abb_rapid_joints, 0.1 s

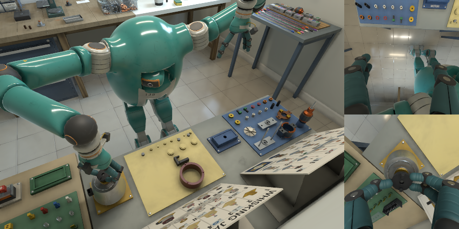R joints 117 91 -88 105 -76 85 167, 487 -347 110, -1 -1 -100, 62 78 -2, 30, tips 0 -25 129, 12 23 130, -12 22 130. L joints 110 116 -38 135 -43 108 -32, 259 314 274, 0 0 -100, 0 -100 0, 126, tips 0 75 145, 12 -74 147, -12 -74 147. Torso joints 389. Base. Camera 849 -295 709, -61 32 -72, 46 89 1
T_ROB_R: MoveAbsJ [116.6,91.3,-87.7,105.3,-76.3,84.9,167.1], vmax, fine, tool0;
T_ROB_R: g_MoveTo 30.4;
T_ROB_R: Set_thumb [0.0,-25.3,129.1];
T_ROB_R: Set_index [11.5,22.6,130.2];
T_ROB_R: Set_middle [-11.5,21.7,130.3];
T_ROB_L: MoveAbsJ [109.5,116.0,-37.6,134.7,-42.6,108.0,-31.5], vmax, fine, tool0;
T_ROB_L: g_MoveTo 126.1;
T_ROB_L: Set_thumb [0.0,75.1,145.4];
T_ROB_L: Set_index [11.5,-74.0,146.6];
T_ROB_L: Set_middle [-11.5,-74.0,146.6];
Set_torso [389.5];
Set_base [0.0,0.0,0.0];

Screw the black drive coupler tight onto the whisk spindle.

T_ROB_R: MoveAbsJ [116.5,91.3,-87.7,105.3,-76.3,84.8,166.9], vmax, fine, tool0;
T_ROB_R: g_MoveTo 33.6;
T_ROB_R: Set_thumb [0.0,-27.4,129.1];
T_ROB_R: Set_index [11.5,24.8,130.2];
T_ROB_R: Set_middle [-11.5,23.7,130.3];
T_ROB_L: MoveAbsJ [109.5,115.9,-37.6,134.6,-42.6,108.0,-31.5], vmax, fine, tool0;
